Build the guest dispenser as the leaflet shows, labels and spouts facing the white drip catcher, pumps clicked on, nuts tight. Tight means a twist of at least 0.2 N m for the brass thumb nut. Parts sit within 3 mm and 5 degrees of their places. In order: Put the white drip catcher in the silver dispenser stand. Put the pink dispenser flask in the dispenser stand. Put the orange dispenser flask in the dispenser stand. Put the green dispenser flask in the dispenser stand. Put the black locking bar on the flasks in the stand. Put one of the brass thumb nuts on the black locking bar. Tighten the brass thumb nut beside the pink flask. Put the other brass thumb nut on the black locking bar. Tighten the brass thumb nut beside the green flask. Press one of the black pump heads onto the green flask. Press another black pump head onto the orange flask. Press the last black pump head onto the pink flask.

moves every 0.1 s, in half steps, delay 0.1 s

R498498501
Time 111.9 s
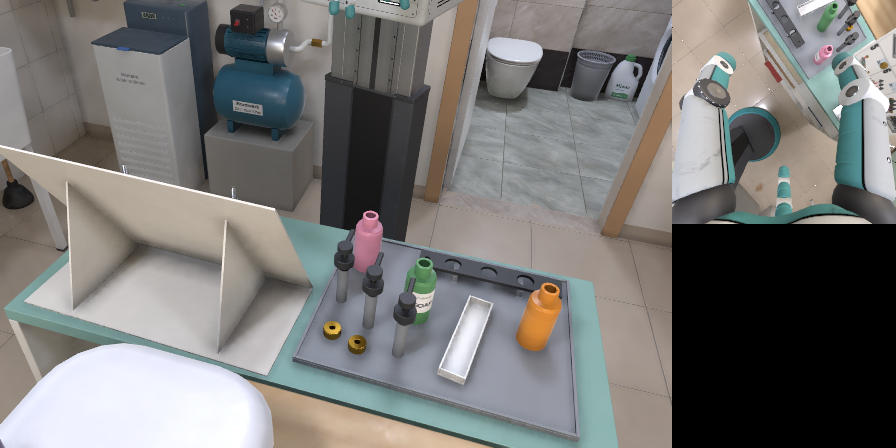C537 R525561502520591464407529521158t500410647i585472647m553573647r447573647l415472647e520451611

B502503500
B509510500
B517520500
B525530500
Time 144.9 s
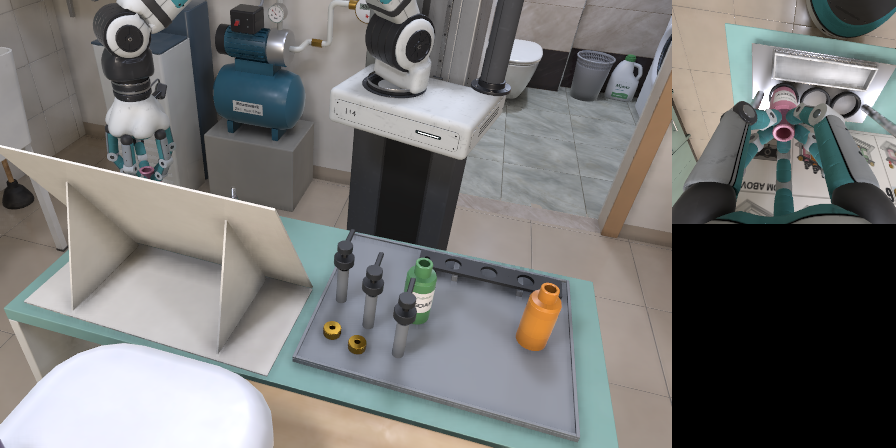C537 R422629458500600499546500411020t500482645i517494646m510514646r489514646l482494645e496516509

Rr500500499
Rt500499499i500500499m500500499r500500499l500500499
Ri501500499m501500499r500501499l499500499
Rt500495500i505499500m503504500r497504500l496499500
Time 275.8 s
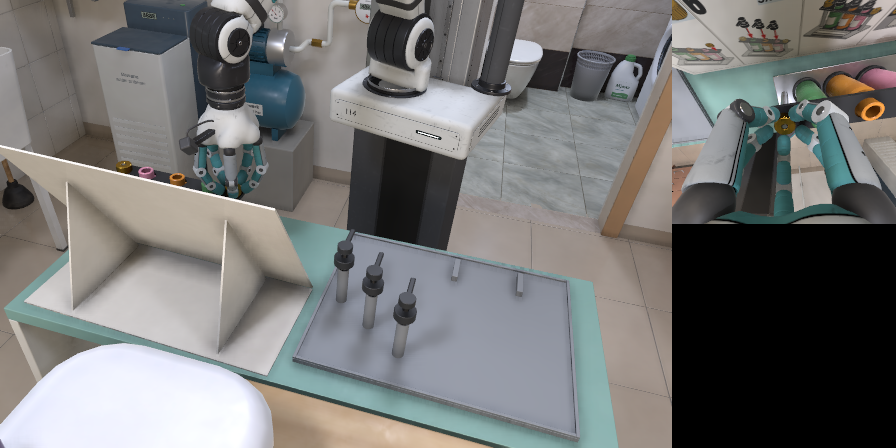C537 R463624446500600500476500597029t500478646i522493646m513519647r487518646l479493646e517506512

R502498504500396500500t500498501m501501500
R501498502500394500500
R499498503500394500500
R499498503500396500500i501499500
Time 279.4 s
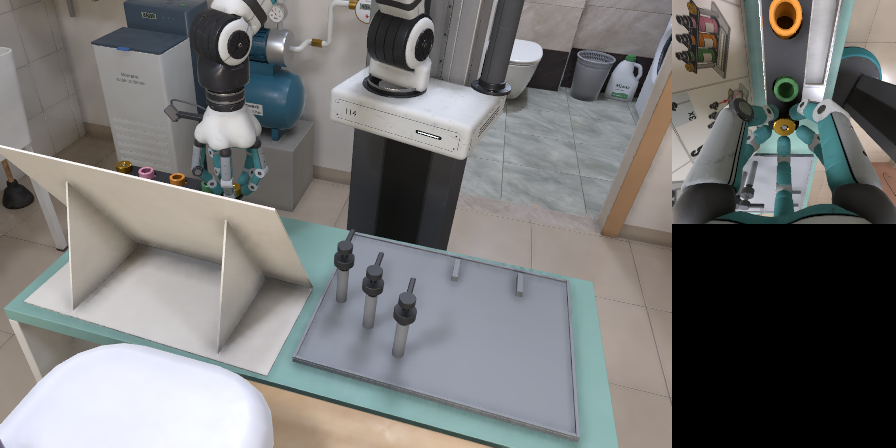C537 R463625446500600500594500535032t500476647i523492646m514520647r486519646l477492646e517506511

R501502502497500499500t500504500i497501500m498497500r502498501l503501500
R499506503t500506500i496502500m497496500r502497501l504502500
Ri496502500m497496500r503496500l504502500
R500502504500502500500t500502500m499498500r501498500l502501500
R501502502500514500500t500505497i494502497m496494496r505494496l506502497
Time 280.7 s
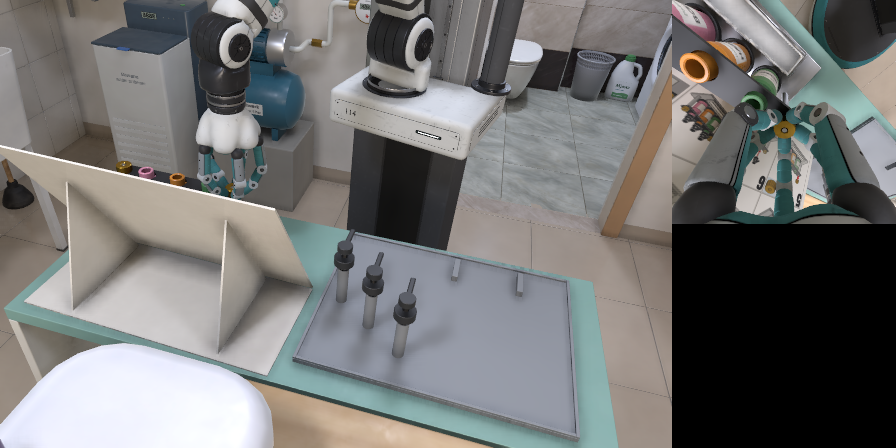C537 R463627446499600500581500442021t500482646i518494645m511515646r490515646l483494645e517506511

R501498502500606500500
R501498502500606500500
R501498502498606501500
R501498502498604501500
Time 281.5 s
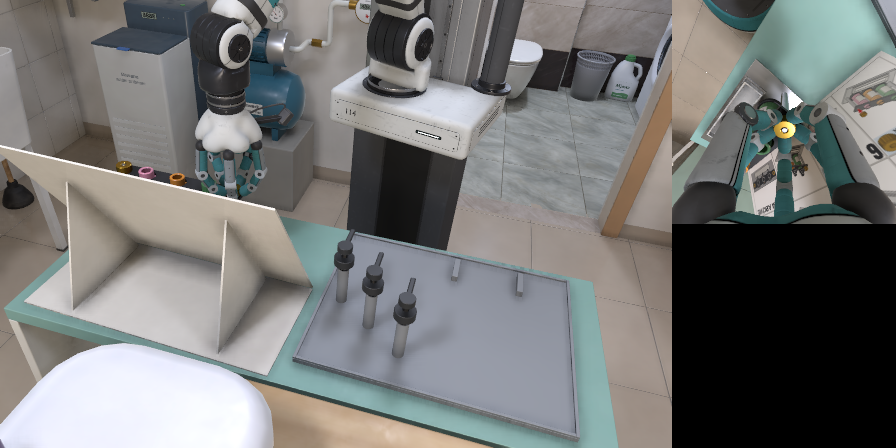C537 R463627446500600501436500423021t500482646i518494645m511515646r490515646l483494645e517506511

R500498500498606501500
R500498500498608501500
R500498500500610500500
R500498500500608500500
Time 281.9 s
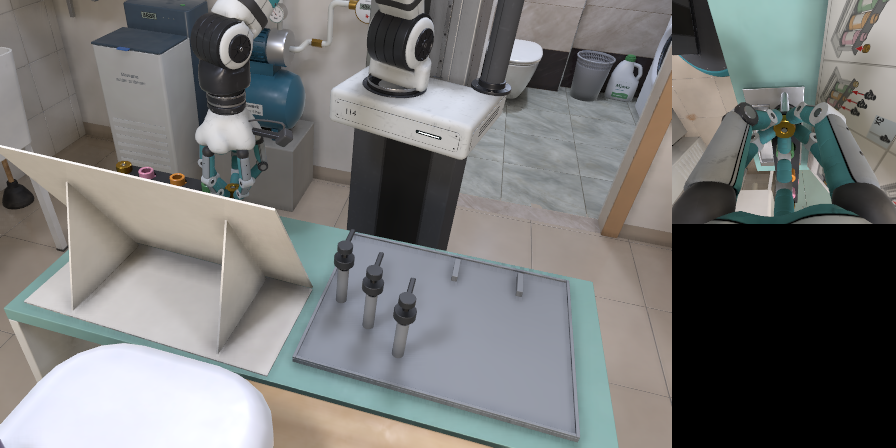C537 R463627446500600501402500481021t500482646i518494645m511515646r490515646l483494645e517507511

R501498502500604500500
R501498502498598501500
R500498500498590501500i482509489m486485488r509481488
R500498500500584500500l518504490
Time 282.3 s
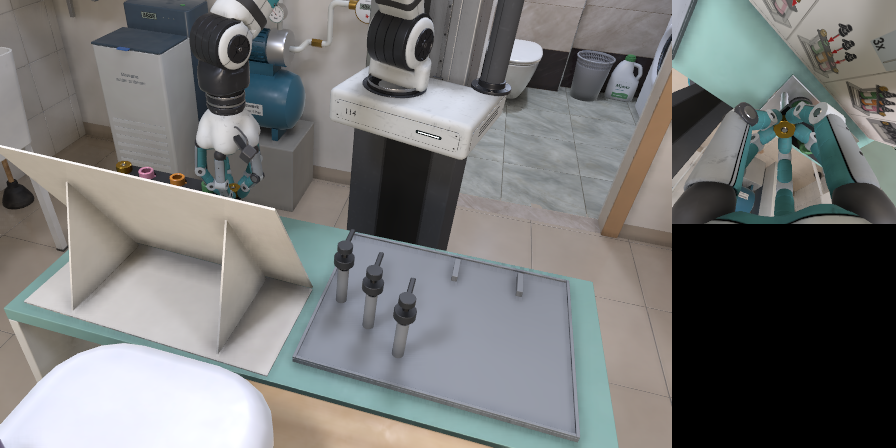C537 R463627446500600501416500554021t500482646i518493645m512514645r490516646l483496645e517507511

R498498501499578498500m484486488r507480488l518502490
R498498501497574499500i484512489m482488488l518498490
R496498502498570501500i484515489m478489488r504479489l517495492
R494498501501566502500t501518490i484516488m474491487l515492493
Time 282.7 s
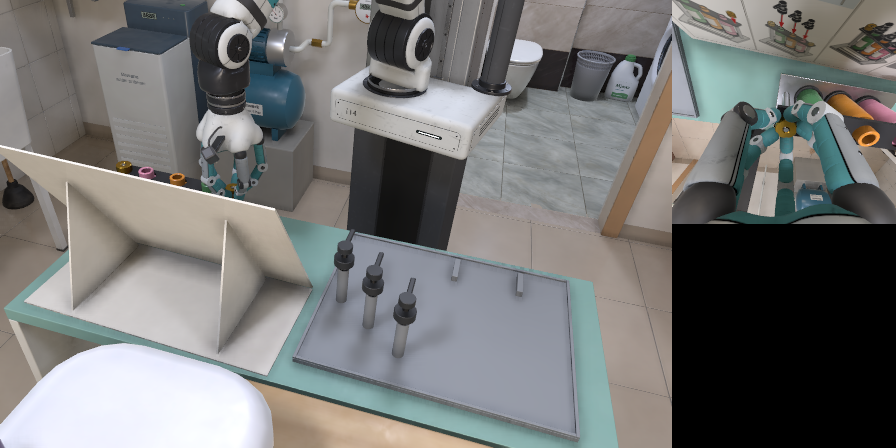C537 R464627446501600500457500590024t500480647i517490646m519511645r493517645l485500644e517507511

R490500503501564502500t501518490i484517488m470492487r505481489l512495495
R492500506500556500500t500512492i481510487m477487486r514489489l512506491
R498498510500546500500t500509495i486508490m481487488r519491489l511513491
R498498510500536500500
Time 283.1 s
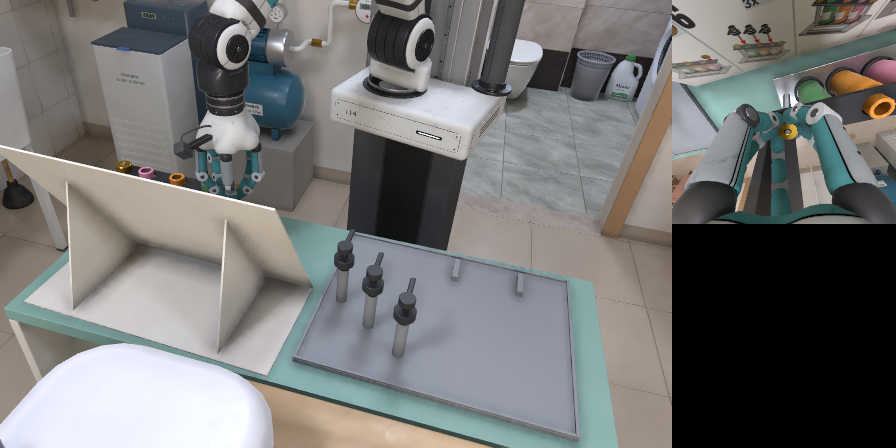C537 R463627445501600500498500600020t500486644i514491645m519511646r484508644l489492643e516507510

R497498511501526502500i487511490l512510490
R497498511501514502500m477490488r516488488l513509490
hold
Ri488513491m476492489r515486488
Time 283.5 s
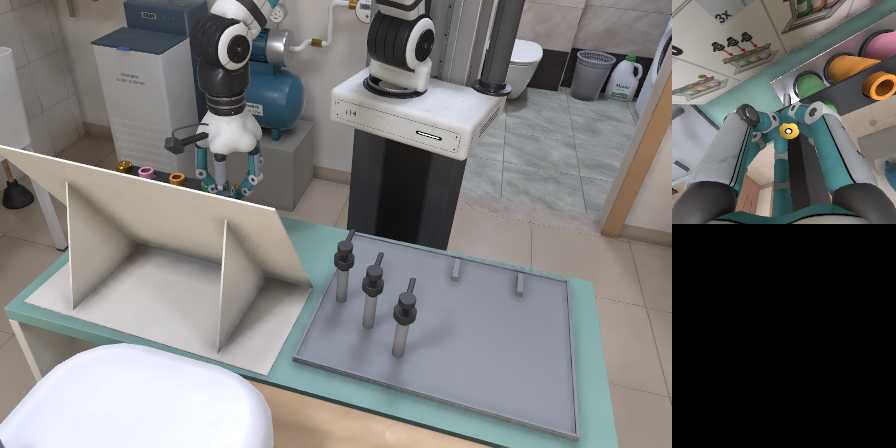C537 R463627445501600500517500598020t500486644i513489644m522508645r487511645l488494643e517507510

hold
hold
R497498511500500500500t500507496i490507494m483491492r512489492l511506493
R497496511t500502499i497504498m494497498r504496498l504502498
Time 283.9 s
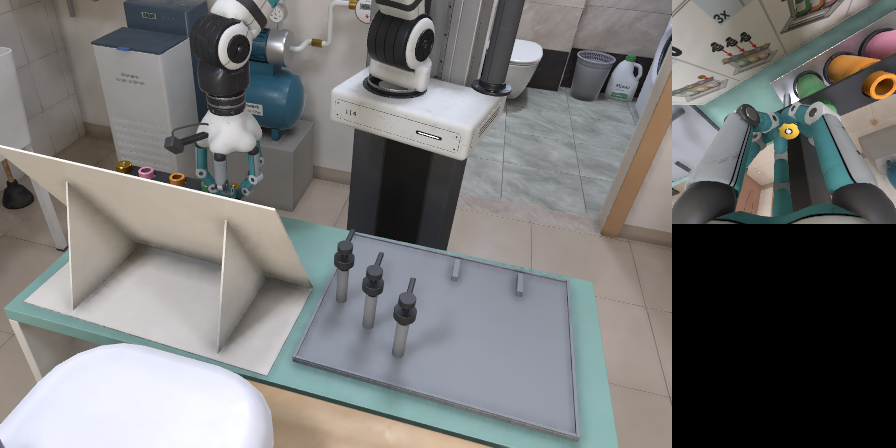C537 R463627445501600500518500598020t500486644i513489644m522508645r486511645l488495643e517507511

Rt500499500i501500500m500501500r500501500l499500500
hold
Rt500500499i501501499m500501499r500501499l500501499
Rt500500499m500501500l500501499
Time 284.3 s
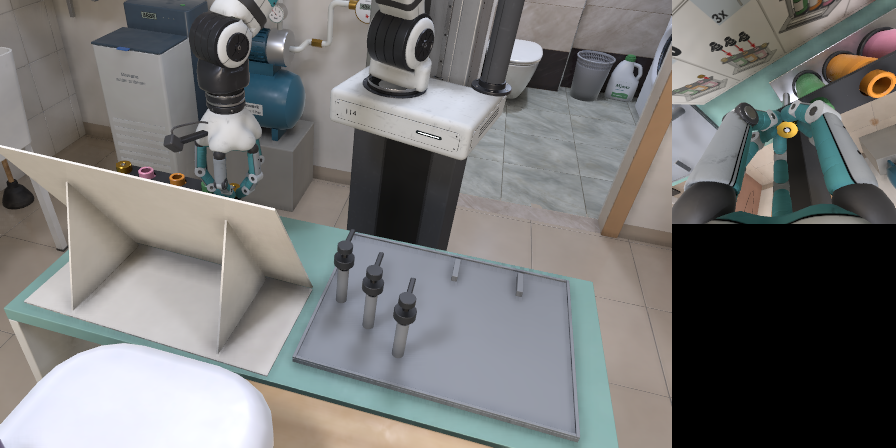C537 R463626446501600500518500598025t500483645i515487645m522509645r484512645l485492644e517506511

R499494507t500498499i503501500m502503500r499503500l499501499
R498488505i503501500l499501499
R498484505m501501500
R498482505r501500500
R499488503t500498501i502501501m496503501r501502501l497500501
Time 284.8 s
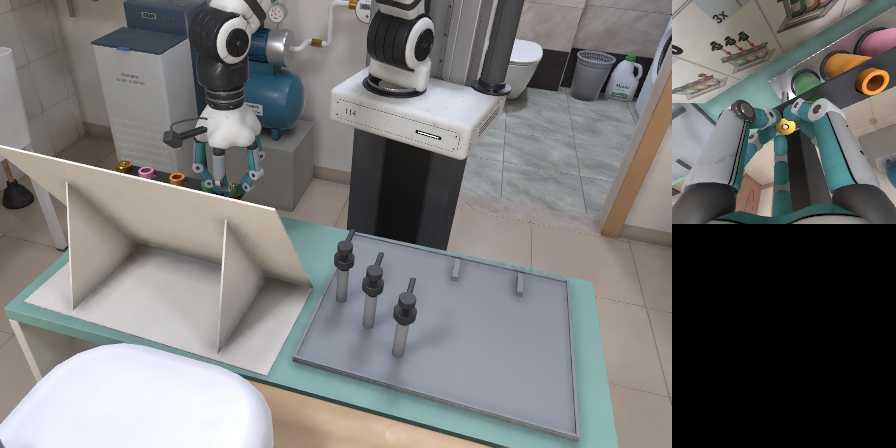C537 R463624446501600500518500598029t500481644i518488644m524511645r484515645l484493643e517506512

Rt500496502i503503501m494506501r502503501l495500502
Rt500496502i504503502m493506501r501504501l494499503
Rt500497502m495505501
R501498502500494500500t500498501i502501501
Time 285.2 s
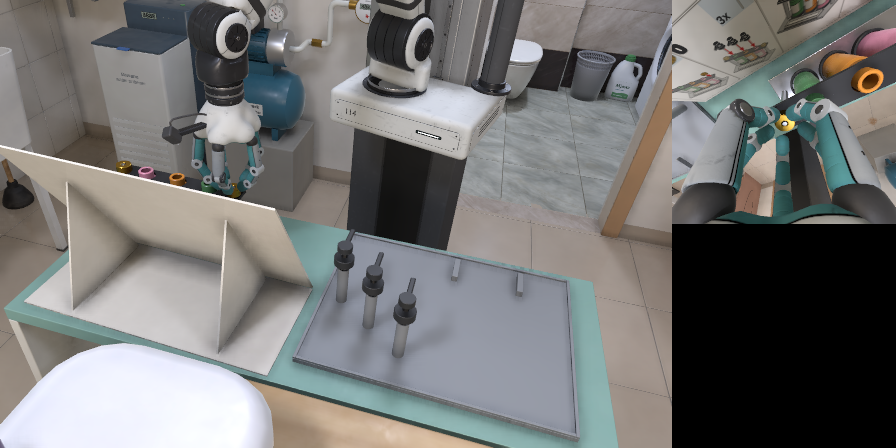C537 R463623446501600500518500598030t500478646i521491646m518516646r485517646l480493645e518506512

R499500503500464500500l498500501
R499502503500434500500t500499500i501501500m499501500
R499502503500418500500
R501502502500414500500
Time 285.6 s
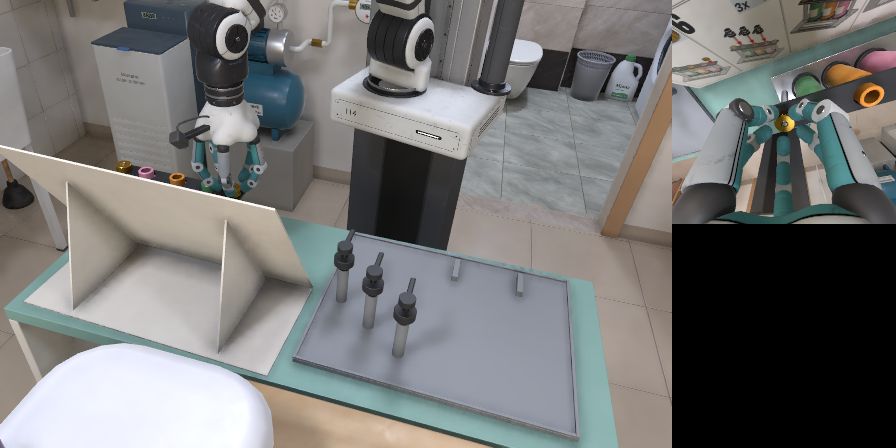C537 R463623446501600500493500600032t500476647i522492646m515519647r485519646l477493646e517506512

R501500502500414500500
R502500504500414500500
R500500504500414500500
R499502503500414500500
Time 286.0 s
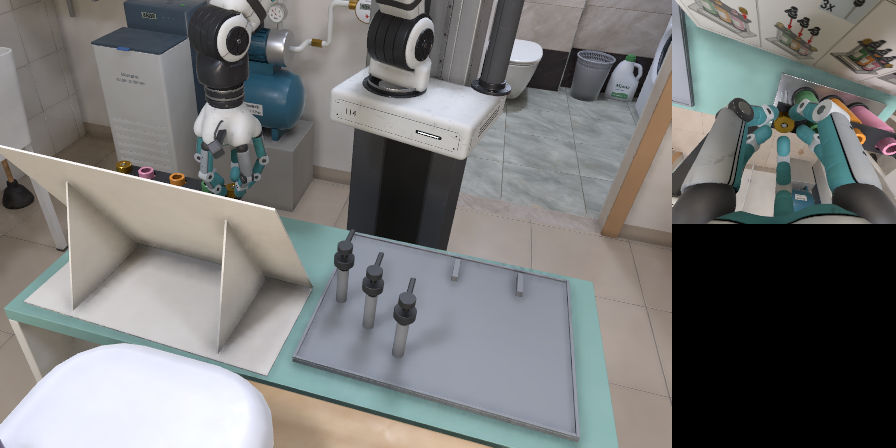C537 R463624446500600501435500576033t500476647i523493646m514520647r485519646l477493647e517506512

R501504502499414498500
R501504502499418498500
R499506503500444500500
R499506503500474500500
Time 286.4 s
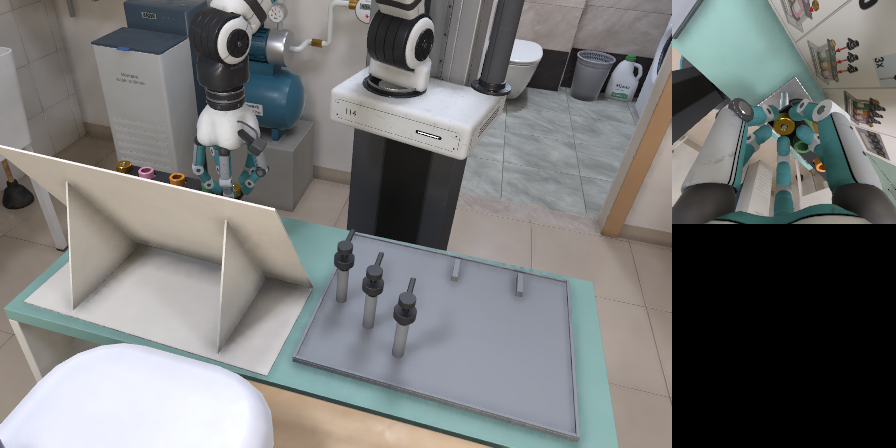C537 R463625446501600501403500524033t500476647i523493646m514520647r485519646l477493647e517506511

R501504502
hold
hold
hold
hold
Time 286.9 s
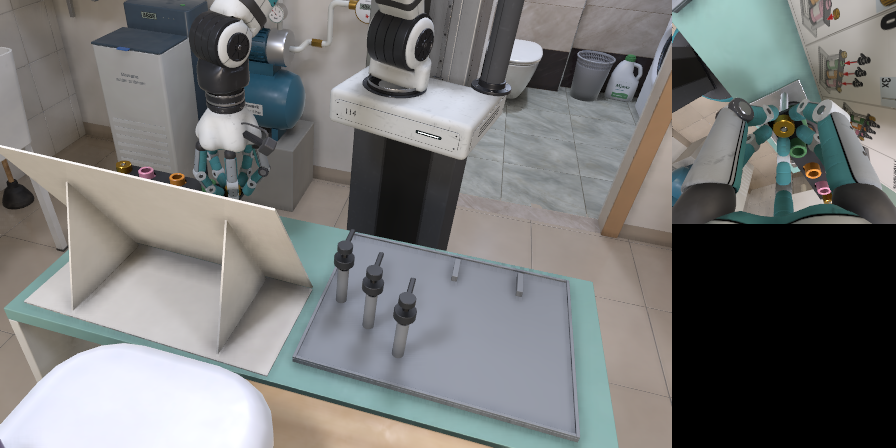C537 R463626446500600501401500513033t500476647i523493646m514520647r485519646l477493647e517506511

R499500503498500501500t500503500i497501500m498497500r502498500l503501500
R497502504t500505500i496501500m497496500r503497500l505501500
R498502505498500501500t500505500i496501500m497496500l505502500
R500502504t500504500i496501500m497497500r503497500l504501500
Rt500503498i495502497m497496497r503497498l505502497
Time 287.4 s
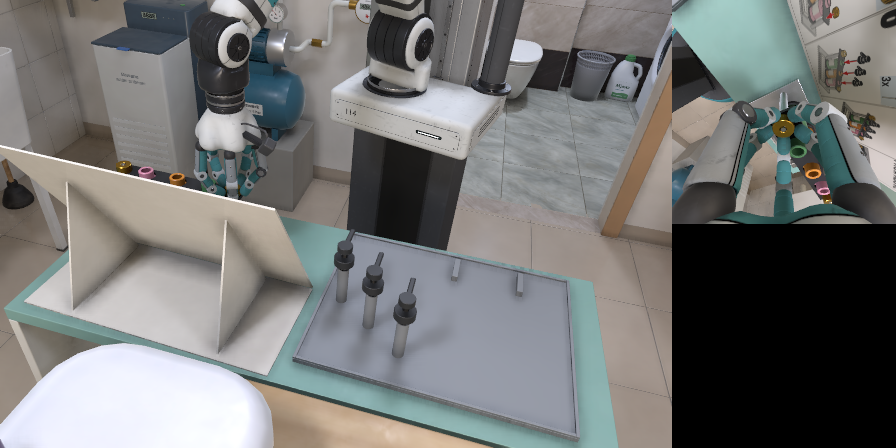C537 R463626446500600500401500513025t500480647i520493647m512516647r487517646l480493647e517506511

Rt500509494i487504492m492489492r507490493l513504492
Rt500514491i481506487m488483487r511484488l520507487
R501500502500502500500t500509495i487504493m492489493r507490493l514505493
R501498502500510500500l513505493
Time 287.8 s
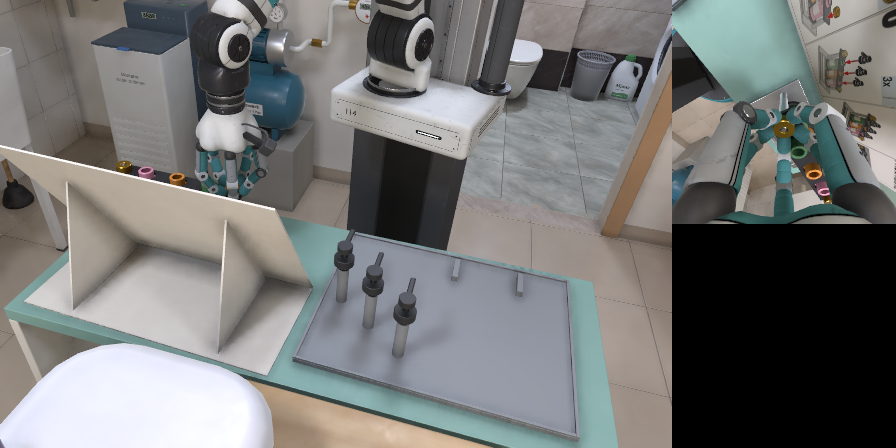C537 R463627446500600500401500513021t500481645i518494645m511515645r489515645l482494645e517506511

R499498503500518500500m492489493
R499498503498522501500i488505493l514504493
R499498503498522501500t500510495i487507492m491488492r507488493l515503492
R499498503500520500500t500511494i485508490m489487490r507486491l517503490
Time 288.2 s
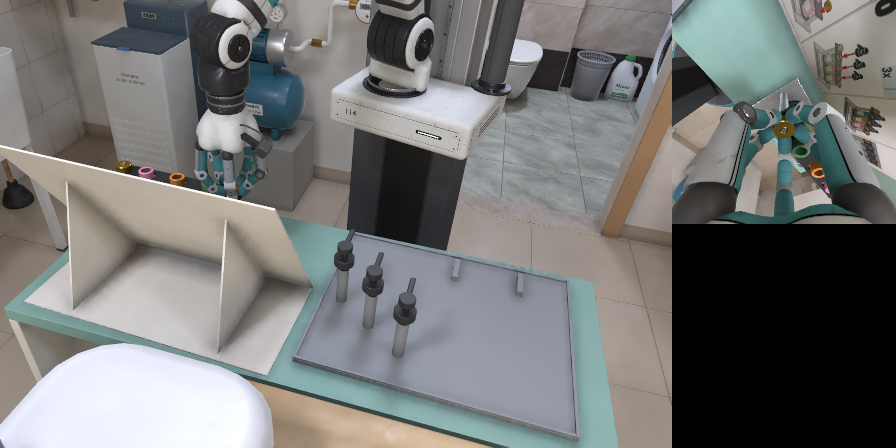C537 R463627446500600500403500523021t500481645i517493645m512514645r490516645l482495645e517506511

R498498501500516500500t500513493i482509489m487486489r508483490l519503489
R500498500500512500500i482510488m485486488r507482489l520503488
R501498502500508500500
Rl520502489
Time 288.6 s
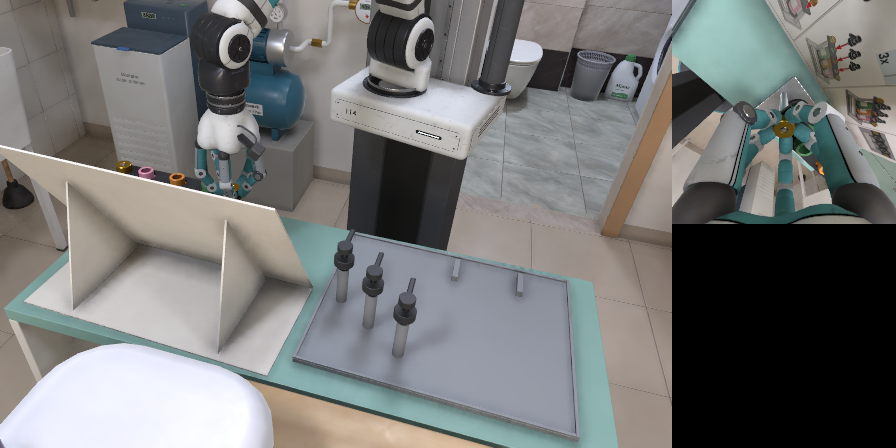C537 R463627446500600500406500534021t500482645i517492645m513513645r491516645l482496645e517506511

hold
Ri482511489r505481490l520501489
hold
Ri483512488m484487488r505481489l520500488
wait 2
Rt500507497i491506495m491493495r503490495l511500495
R499496503t500500501i500499500m500499500r500500501l500501500
Rt500499500m500501500r499500500l499500500
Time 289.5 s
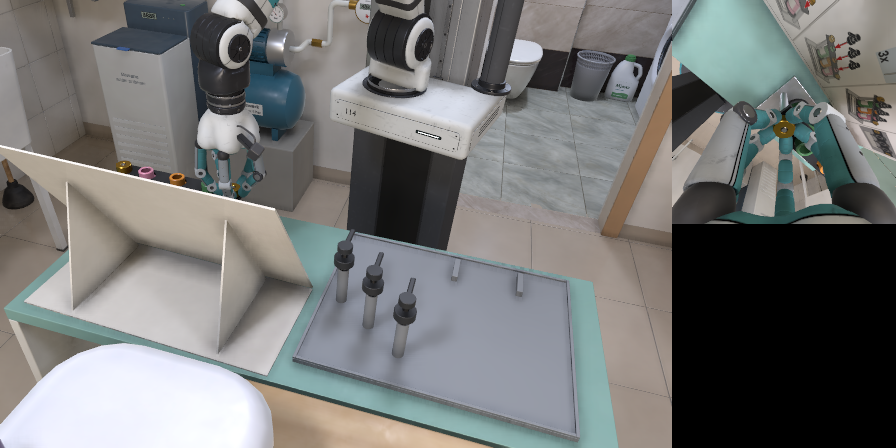C537 R463627446500600500406500535022t500481646i518493645m513514645r491516645l482495645e517506511

Ri500500499m500501500r499500500
Rt500500498i500501499m500501499r499500499l500499499
R501498502t500499499i501500499r499501499l500499499
Rt500495499i505499500m502504499r497504499l496498499
Rt500490501i510498501m504508501r492508501l490496501
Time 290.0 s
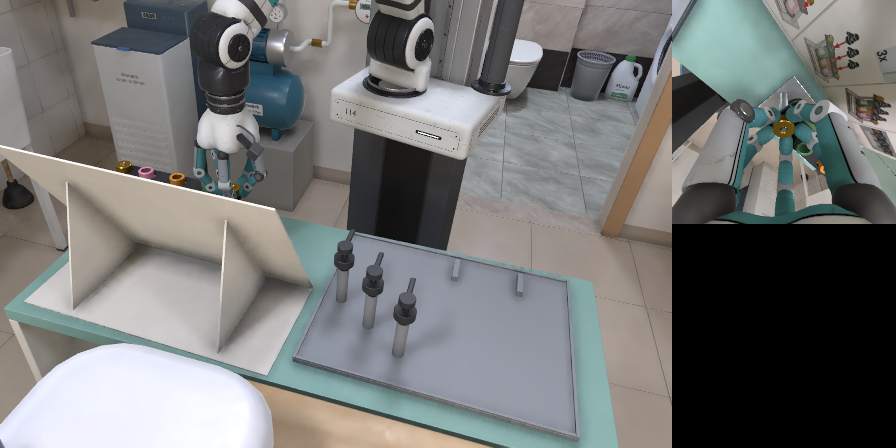C537 R463627446500600500407500536028t500478645i520491645m514516645r490519645l479495645e517506511

Rt500488501i512498501m506511501r491509501l488495501
R499496503t500488501i513497501m507512501r491509501l488495501
R501478502t500489501i512497501m507512501r492509501l489495501
R505458497496498502500t500489501i512497501m507511501r492510501l489496501
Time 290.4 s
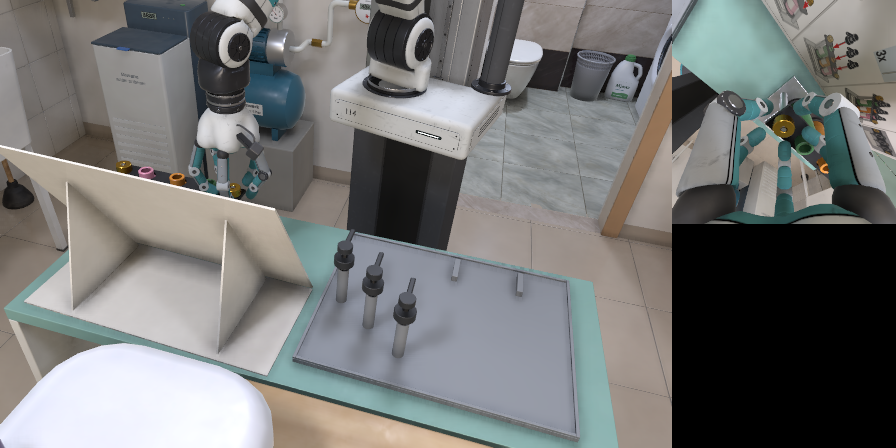C537 R463626446500600500407500536053t500464646i533489646m521527646r480528646l467490646e517506511

R531448477490488507500t500489500i511497500m507510500r492510500l488496500
R559446456482472514500t500489500i511497500m507510500r492510500l488496500
R574452444475452522500t500489500i511496500m507510500r493509500l488496500
R578460442470436529500t500489500i512496500m507510500r493509500l489496500
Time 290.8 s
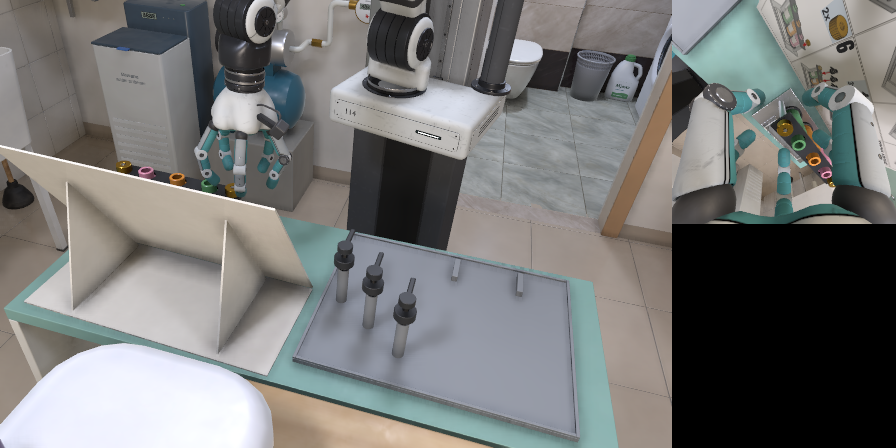C537 R471615439493599491403495523083t500450647i546485647m529539647r471540646l453485647e524503517

R580468441468428534500t500489500i512496500m507510500r493509500l489497500
R579470439471424535500t500491500i509497500m506508500r494508500l491497500
R580474436479422533500i506498500
R581476434487422531500
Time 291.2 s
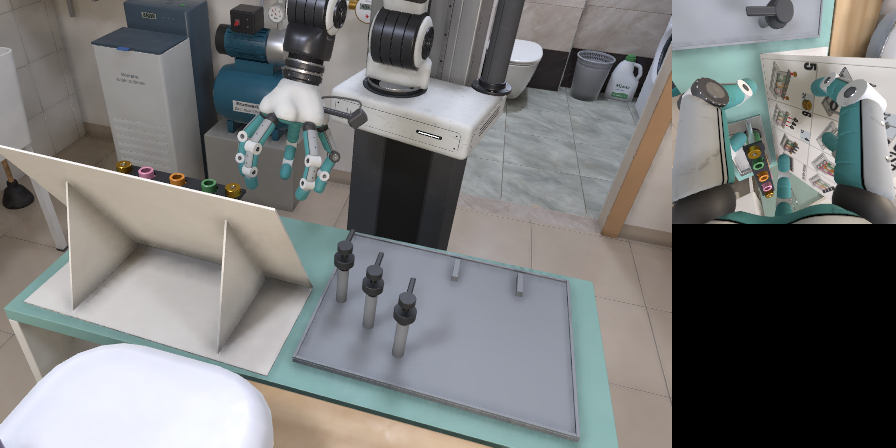C537 R488608425482591463408471474109t500438647i559481647m537550647r463550647l441481647e535500527

R581480431496424527500
R582482428506424524500
R582486428513422525500
R582492428513422525500
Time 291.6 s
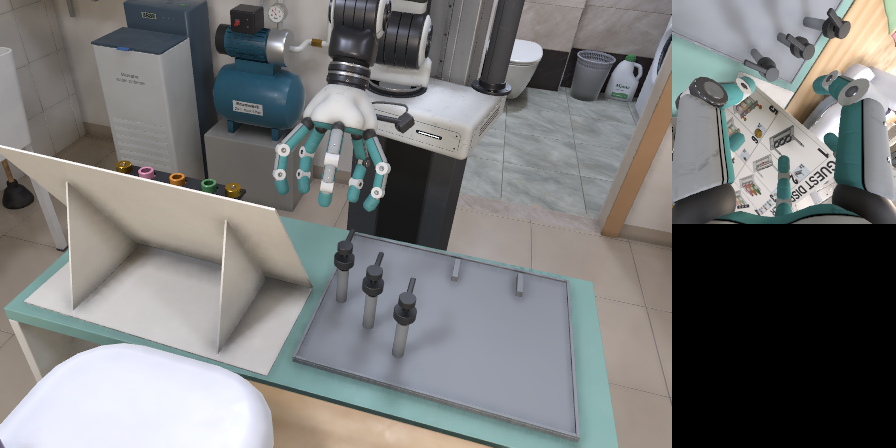C537 R508604408489588455450455426112t500436647i561480647m538552647r462552647l440480647e536500524

R582500428511424526500
R583508430508426525500
R579528435507434521500
R567546443504446516500
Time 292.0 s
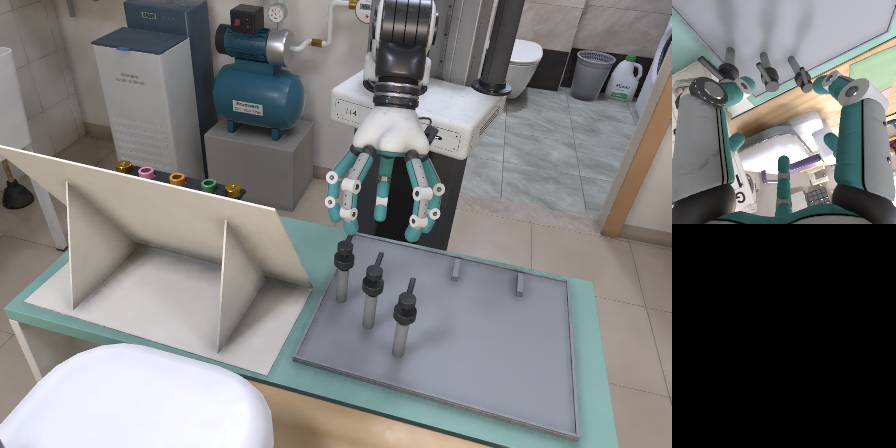C537 R524606395495590457498457410112t500436647i561480647m538552647r462552647l440480647e537502514

R544552464501466511500
R520544485499486503500
R504524500
hold
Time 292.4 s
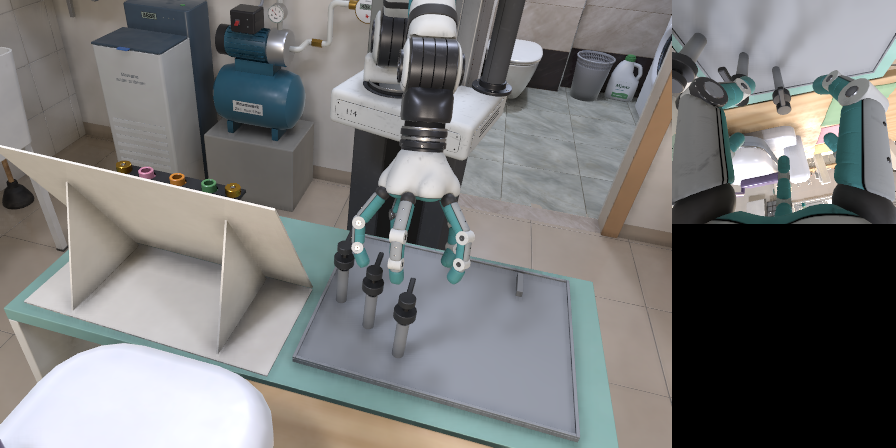C537 R532616388498591458520459411112t500436647i561480647m538552647r462552647l440480647e538506502

R499498503498500501500
R499498503
R499498503500500500500
hold
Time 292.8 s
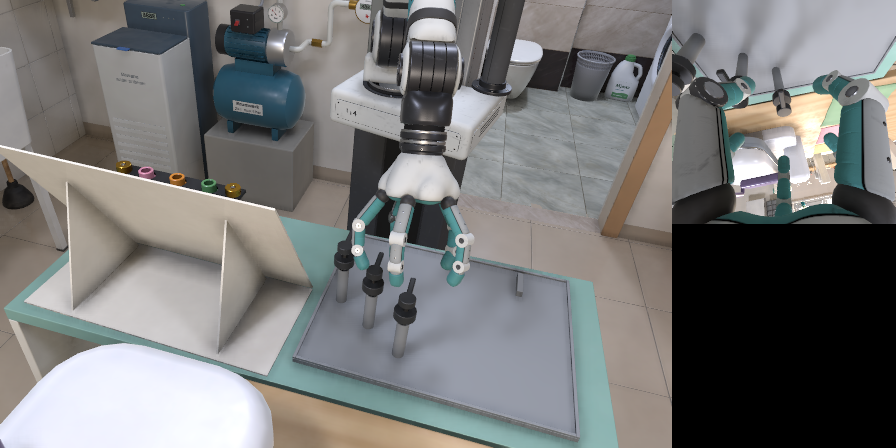C537 R532616388498590457520459411112t500436647i561480647m538552647r462552647l440480647e538507502

hold
hold
R498504496511500499500t500502500i499500500m499499500r501499500l501501500
R498512488521500498500t500505500i496502500m497496500r503496500l505502500
R497520477537502497500t500508500i492503500m495493500r505493500l508503500
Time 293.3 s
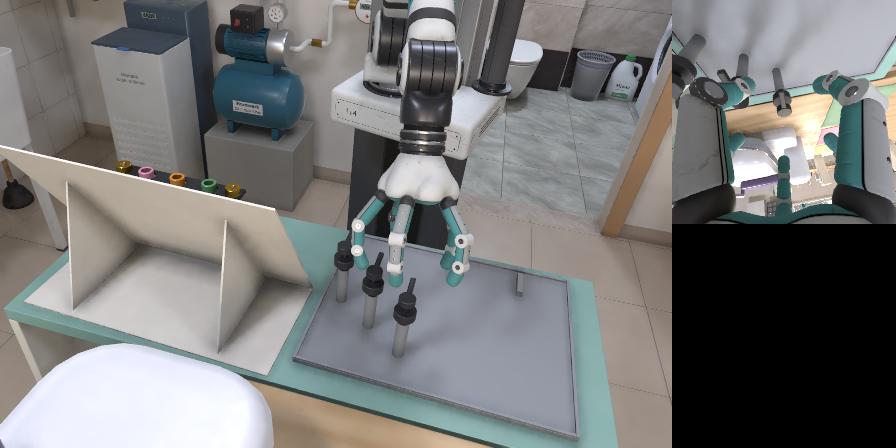C537 R532617387498593462519463409111t500437647i560480647m537551647r463551647l440481647e538509497

R497524472548504498500t500510500i490503500m494492500r507491500l510503500
R497526477548502498500t500511500i489503500m493491500r507491500l510503500
R498528483538502499500t500511500i489503500m493491500r507491500l511503500
R497534495521502498500t500511500i489504500m493490500r507491500l511504500
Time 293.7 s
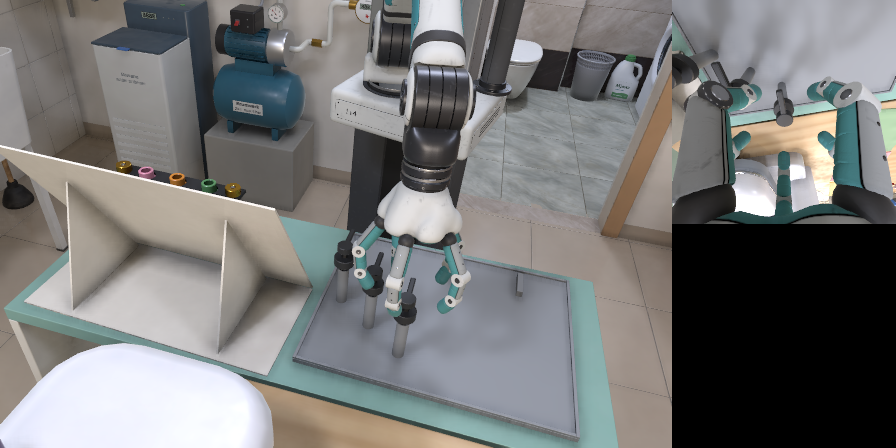C537 R532622383499600490518490402090t500448647i551483647m531543647r469543647l450484647e537519483

R498540501t500511500i489504500m493490500r507490500l511504500
R500538504t500511500i489504500m493490500r507490500l511504500
R500530504t500511500i489504500m493491500r507490500l511503500
R499516503t500511500i489504500m493491500r507491500l512503500
